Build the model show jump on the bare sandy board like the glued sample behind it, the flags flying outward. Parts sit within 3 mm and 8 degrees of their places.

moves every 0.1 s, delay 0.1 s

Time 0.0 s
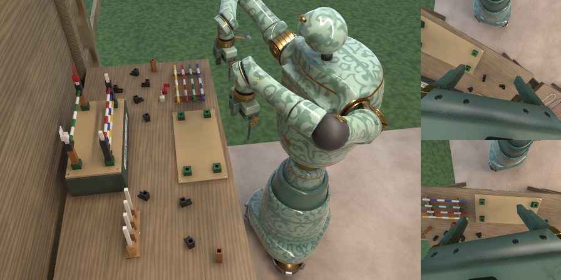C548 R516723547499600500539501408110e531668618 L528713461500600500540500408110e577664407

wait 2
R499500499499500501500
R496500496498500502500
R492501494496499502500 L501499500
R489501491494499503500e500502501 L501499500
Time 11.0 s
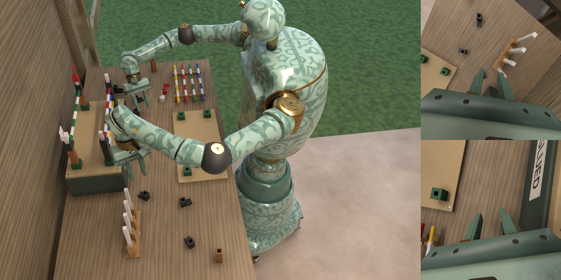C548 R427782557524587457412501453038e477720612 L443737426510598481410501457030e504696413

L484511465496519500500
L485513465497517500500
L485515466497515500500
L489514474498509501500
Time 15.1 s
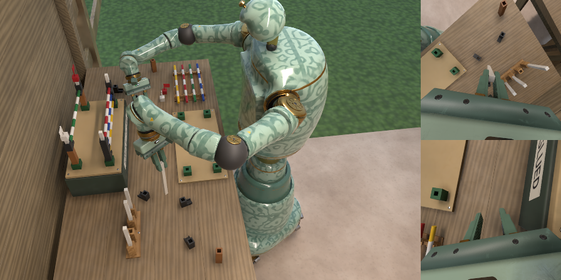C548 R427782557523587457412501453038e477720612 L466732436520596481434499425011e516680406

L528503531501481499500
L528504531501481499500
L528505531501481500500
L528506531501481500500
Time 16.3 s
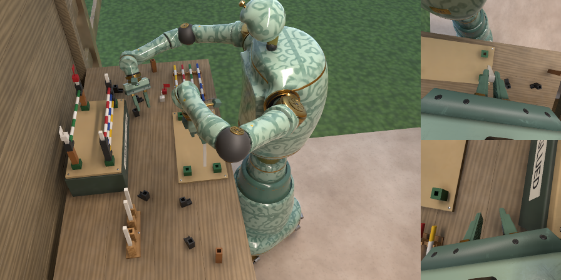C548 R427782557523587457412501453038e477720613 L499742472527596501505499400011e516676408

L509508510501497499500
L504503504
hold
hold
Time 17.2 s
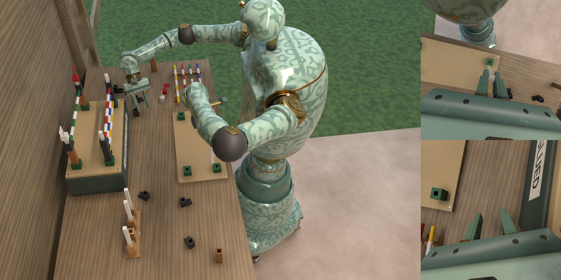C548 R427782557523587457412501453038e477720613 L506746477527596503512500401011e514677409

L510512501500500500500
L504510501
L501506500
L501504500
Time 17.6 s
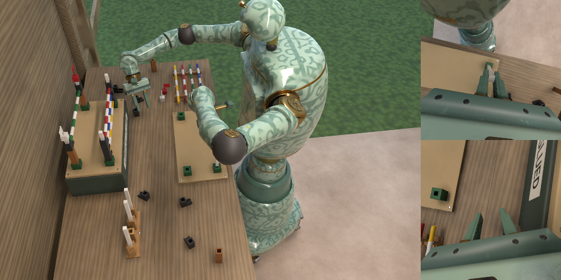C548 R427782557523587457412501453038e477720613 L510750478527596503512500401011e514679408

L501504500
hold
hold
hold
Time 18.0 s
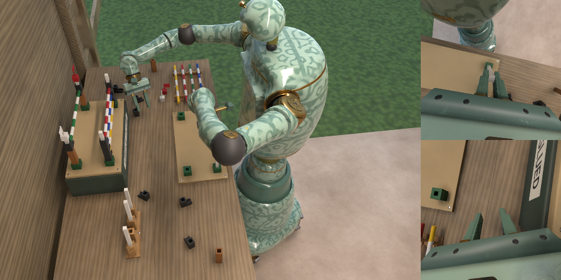C548 R427782557523587457412501453038e477720613 L510751478527596503512500401011e513680408

hold
hold
hold
L501499500
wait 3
R492495506499501500500 L501506500
R483491513499503500500 L501512500
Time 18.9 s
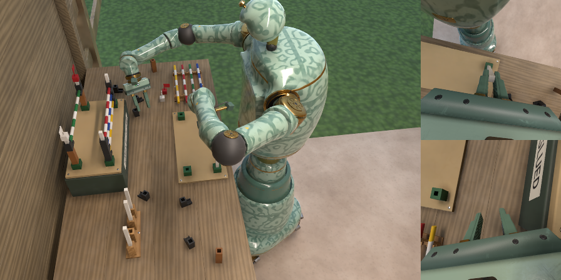C548 R425781558523587457411500453038e477719612 L510752478527596503512500401011e513681408

R473492519500505500500 L500513500
R468496522500505500500 L500509500500500500519
R477502514500504500500 L500505500
R490509504
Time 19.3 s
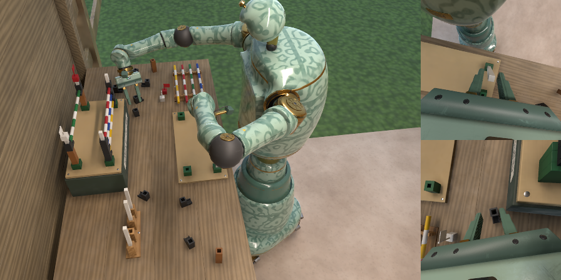C548 R415779566521587455409500459038e474717605 L510756478527596503512500401030e512683408

R497508500
R500503500500500501500
hold
hold
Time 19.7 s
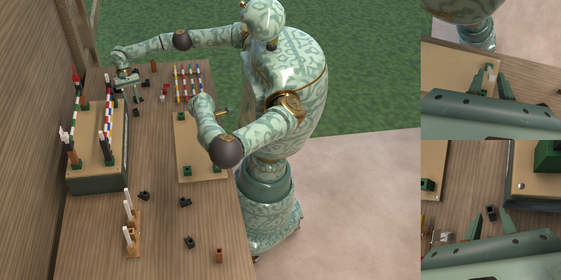C548 R414782566520587455408500460038e473719599 L510757478527596503512500401030e512683408

R500499500
L500498500
L498490499
L494481497500501500500
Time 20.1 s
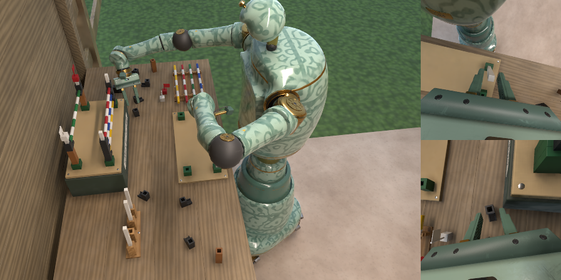C548 R414782566520587455408500460038e473719599 L510756478527596503512500401030e512683408

L485475487500504501500
L476475476500507501500
L473480468500512501500
L474488466499516501500
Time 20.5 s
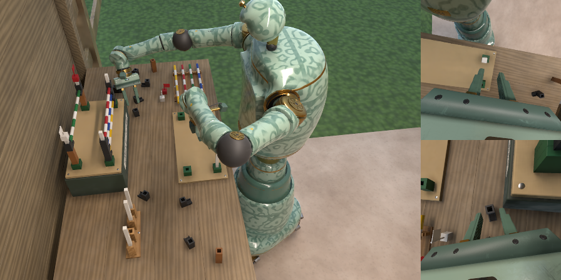C548 R414782566520587455408500460038e473719599 L502746471526597502505500400030e517679406

L474491466499519502500
L474492467499519502500
L474493466500519502500
L474494466500519502500
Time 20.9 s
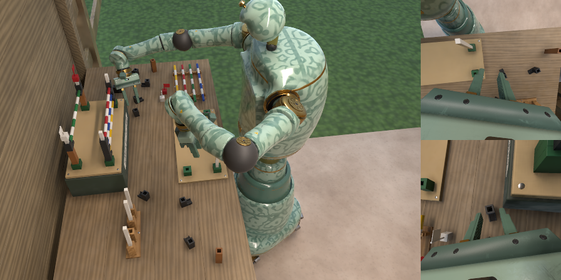C548 R414782566520587455408500460038e473719599 L490742456523597495478500403030e521680402

L473495466500519503500
L473495467500518503500
L474496467500518502500
L473497466500519502500
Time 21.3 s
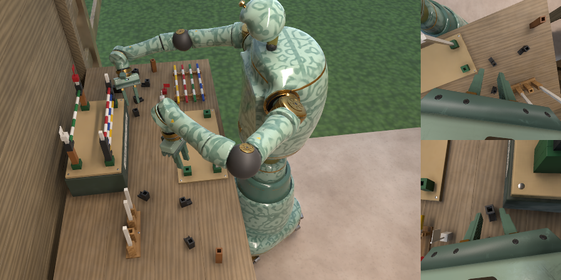C548 R414782566520587455408500460038e473719599 L478739442518598491452500412030e523683400

L473499466500519502500
L473499467500519502500
L473500467501519502500
L473500467501519502500
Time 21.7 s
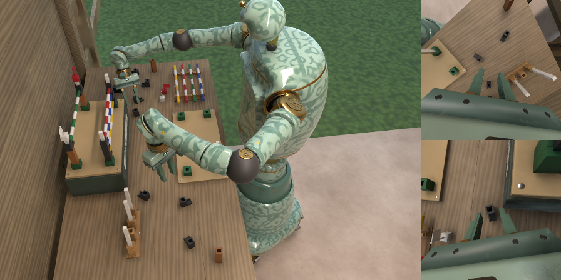C548 R414782566520587455408500460038e473719599 L464738426512599488427500432030e522689399

L473501467501518502500
L473501467501519502500
L473502467501519502500
L473503468501518502500
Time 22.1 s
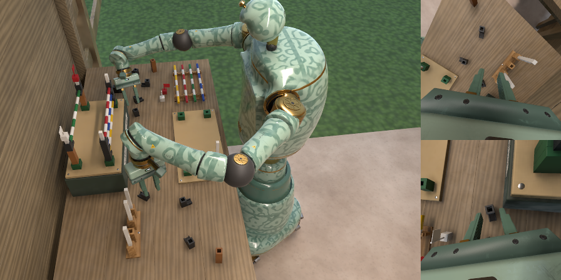C548 R414782566520587455408500460038e473719599 L452739411506599488411500455030e518694400

L473504468501519502500
L473506468501519501500
L473509468501517501500
L475512470500514501500
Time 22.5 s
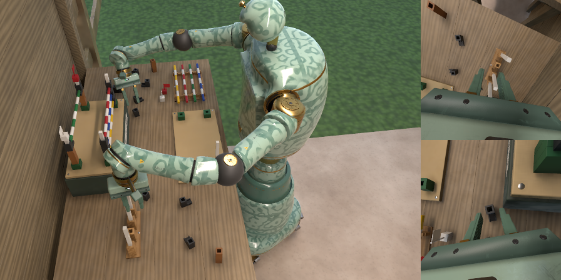C548 R414782566520587455408500460038e473719599 L440741398502599490402500480030e510698407

L483515478499508501500
L491515488499503501500
L496509494499501501500
hold
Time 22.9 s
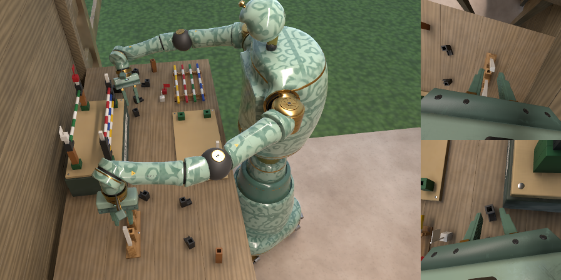C548 R414782566520587455408500460038e473719599 L435746391501599490401500488030e505701412

hold
hold
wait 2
R501499500
hold
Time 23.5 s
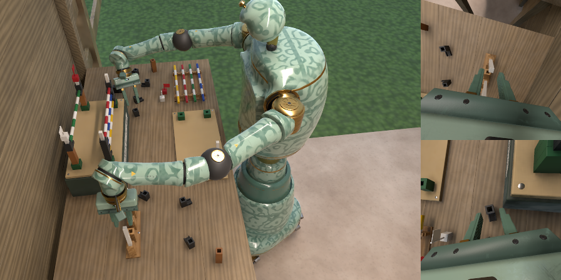C548 R414782566520587455408500460038e473719599 L435746391501599489401499488030e505701412

hold
R503505499
R505512497501499500500
R506518494
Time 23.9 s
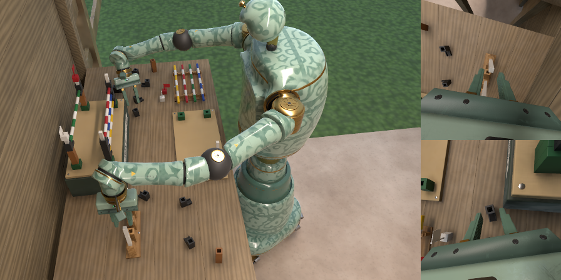C548 R414782566520587455408500460038e473719600 L435746391501599489401499488030e505701412

R506520491501499500500
R505517492
R503511495
R502505497
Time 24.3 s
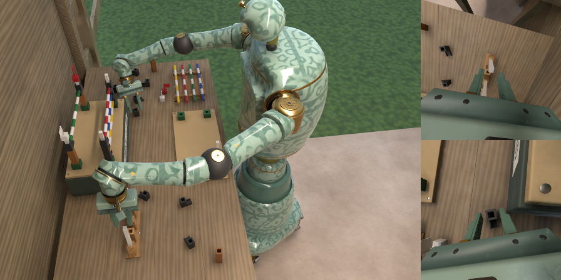C548 R416791562521587456409501458038e474724598 L435747391501599489401499488030e505701412

hold
hold
R500499501500500500476
hold
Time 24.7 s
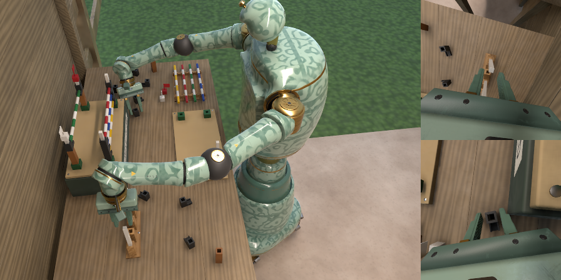C548 R417792562521587456409501458038e474724598 L435746391501599489401499488030e505701412

hold
hold
R501498500
R501489499
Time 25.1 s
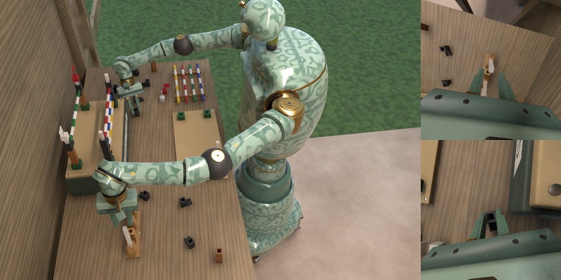C548 R417792562521587456409501458022e474724597 L435746391501599489401499488030e505701412

R503478498500500500490
R512467490500501500500
R522459483500503500500
R529456478500504499500
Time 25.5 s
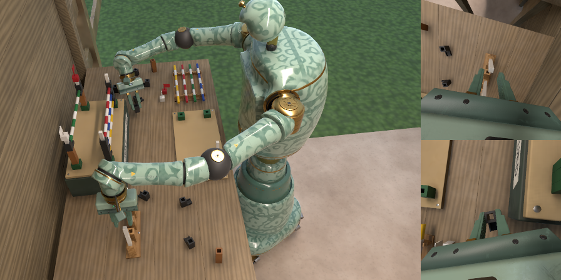C548 R420781558520588456408500460022e475720605 L435747391501599489401500488030e505701412

R530458476499503499500
R531460475499503499500
R532461474499504499500
R534463473500504499500
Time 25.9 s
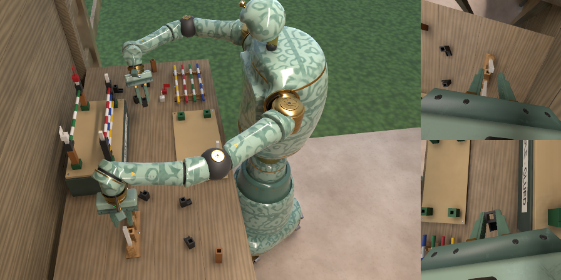C548 R434761546516587454406500466022e479712619 L435747391501599489401500488030e505701412

R535466471500503499500
R536470470500503500500
R538473468499503500500
R539477468499503499500
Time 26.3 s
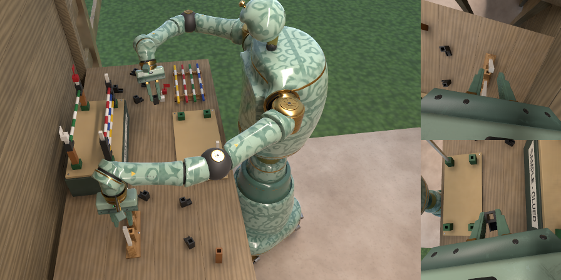C548 R449748533513587453404499471022e479707620 L435747391501599489401500488030e505701412

R542481467500504499500
R543486466500504500500
R543491465499503500500
R542495465499503499500
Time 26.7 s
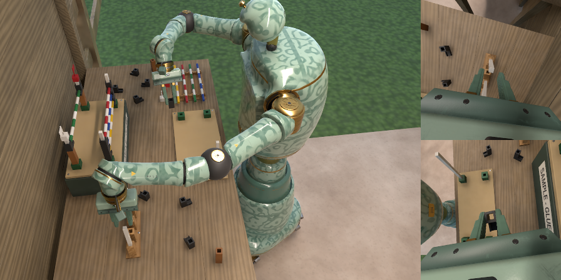C548 R465742520511587453403499476022e477706616 L435746391501599489401499488030e505701412

R542498466500504499500
R543499465500504500500
R543500465500504500500
R544500465499504500500e492503459
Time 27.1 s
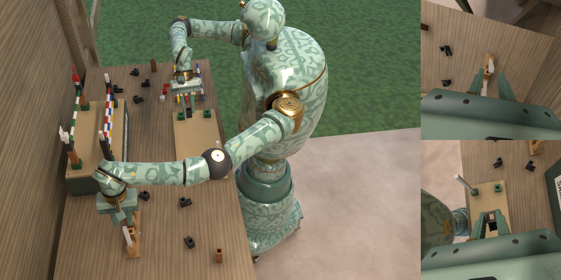C548 R483741504509587452402500482022e473706604 L435746391501599489401499488030e505701412

R542499466499503500500e495503456
R540499468500503500500
R537500471500503500500
R528502478
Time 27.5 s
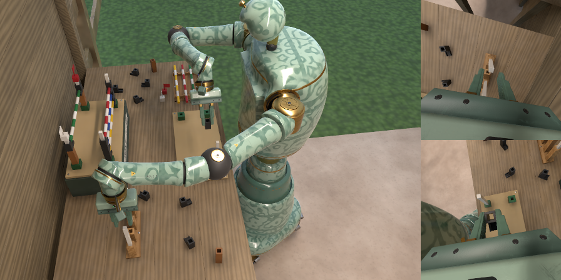C548 R503741487506587451401499487022e470705579 L435746391501599489401499488030e505701412

R517503487499502499500
R508502495
R503500499500500500500
hold
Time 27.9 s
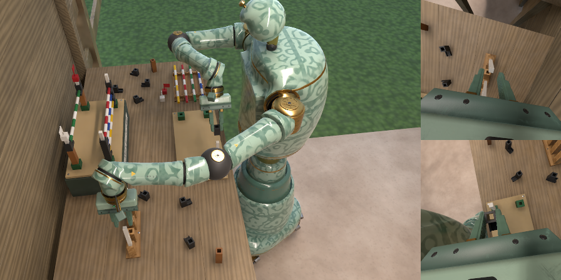C548 R507742483506586450401500489022e471706574 L435747391501599489401499488030e505701412

hold
R501501492
R501503483
R502505482
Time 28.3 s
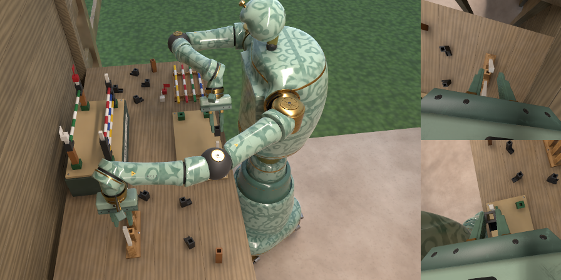C548 R507743481506587451401500488022e471706572 L435746391501599489401499488030e505701412

R502506486
R501505492
R500504498
R500504500
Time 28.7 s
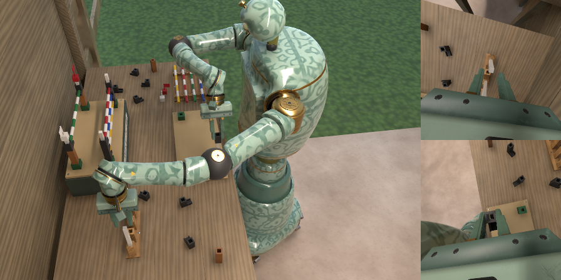C548 R508745476506587451401500488022e472707567 L435746391501599489401499488030e505701412

R500504501
hold
hold
R501500500
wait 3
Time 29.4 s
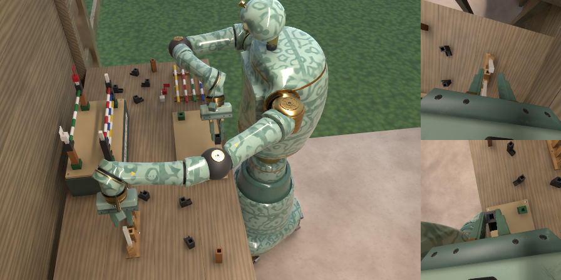C548 R508747476506587451401500488022e472708567 L435746391501599489401499488030e505701412

R501508501499501500500
R501519500
R500531500
R500540500 L500500500
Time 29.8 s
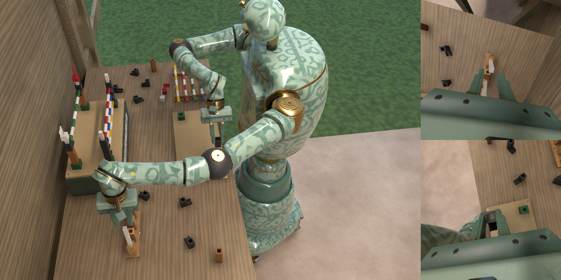C548 R508755476505586450401500489022e472713568 L435746391501599489401499488030e505701412

R500543500500500501500 L500506500
R500543501 L500512500
R500541501 L501518498
R500536500 L501521498
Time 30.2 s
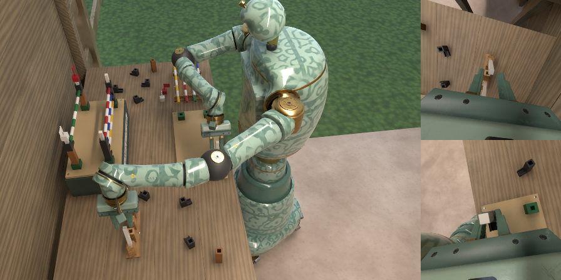C548 R508772476505587450401499489022e474722568 L435750391501599489401499488030e505702412

R501526500 L500518499
R501516501 L500512500
R500507501 L500506500
hold
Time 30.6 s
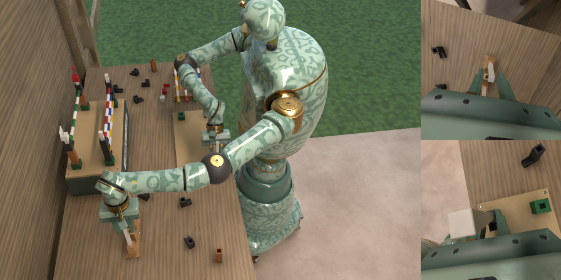C548 R508782476505586450401499489022e476729569 L435757390501599489401499488030e505706412

hold
R501499500500500500516 L501499500500500500476
hold
hold
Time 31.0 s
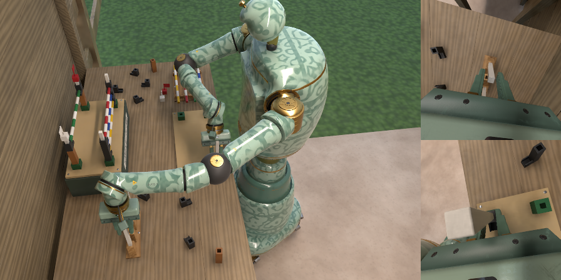C548 R508782476505586450401499489038e476729569 L435758390501599489401499488011e505706412

hold
R500498501 L500498500
R500490505 L500489500
R498482512 L501477500
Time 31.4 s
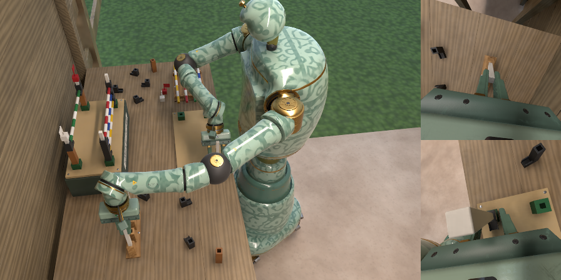C548 R508781476505586450401499489038e476729569 L435757390501599489401500488011e505706412

R491477524 L501461501
R484478536500501500500 L501451502
R477484543 L504453510500504500500
R473492547 L507462520500508500500
